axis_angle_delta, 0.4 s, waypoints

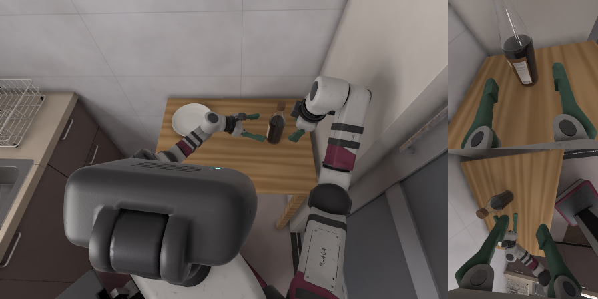R 508 107 316, 11 22 -97, -88 -43 -20, 53. L 546 280 110, 77 -52 -37, -56 -83 0, 100. Camera 78 -76 919, 31 40 -86, 74 -67 -5

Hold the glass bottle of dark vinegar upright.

right position: 0.0 -0.7 1.8; rotation: -0.87 0.47 -0.14 13.4; gripper: 5.3
left position: 0.0 0.0 0.0; rotation: 0.08 0.99 0.08 0.7
